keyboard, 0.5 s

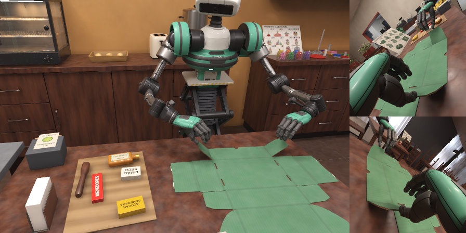R 118 492 804, 47 87 -17, 82 -50 -28, 30, tips 14 25 124, 21 70 125, 4 70 125, -12 71 122, -28 73 109. L 467 495 845, -41 87 -26, 75 49 45, 35, tips 13 -20 125, 21 -70 125, 4 -70 126, -12 -71 122, -28 -72 109. Base. Camera 1331, 1 44 90, 100 -2 0

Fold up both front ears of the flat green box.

R> x6 thumb 1 -3 1 L> x18 thumb 1 -2 -1
